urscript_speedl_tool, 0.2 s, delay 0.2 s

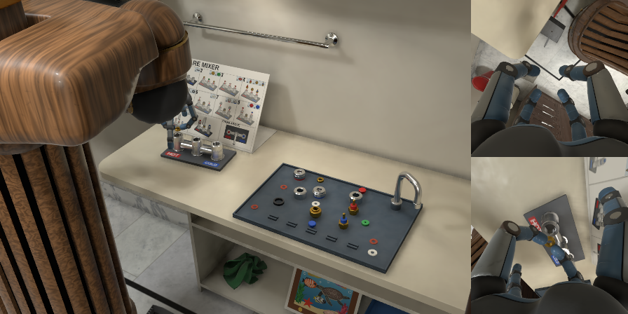R -277 962 1705, 1 100 -1, 99 -1 -12, 16, tips 0 -18 162, 121 0 174, 0 18 162, -121 0 175. L -534 791 1472, 0 100 0, 77 0 -63, 60, tips 0 40 179, 39 0 179, 0 -40 179, -40 0 179. Base. Camera 1067, -3 54 84, 100 6 0

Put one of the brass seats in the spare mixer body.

speedl(in_tool([0.002, -0.002, 0.006, 0.00, 0.00, 0.00]), a=5) # right
rq_move(253) # right
set_thumb([0.000, 0.000, 0.000]) # right
set_index([0.000, 0.000, 0.000]) # right
set_middle([0.000, 0.000, 0.000]) # right
set_ring([0.000, 0.000, 0.000]) # right
speedl(in_tool([0.000, 0.001, 0.000, 0.00, 0.00, 0.00]), a=5) # left
rq_move(177) # left
set_thumb([0.000, 0.000, 0.000]) # left
set_index([0.000, 0.000, 0.000]) # left
set_middle([0.000, 0.000, 0.000]) # left
set_ring([0.000, 0.000, 0.000]) # left
set_base([0.000, 0.000, 0.00])
